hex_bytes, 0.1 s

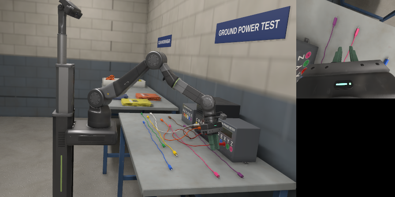R 358 424 1158, 20 94 -28, -81 0 -59, 23. Base. Camera 1370, 1 17 99, 100 -7 0

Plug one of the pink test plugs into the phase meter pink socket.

84B85C8557B37FF8DCCB7800800800
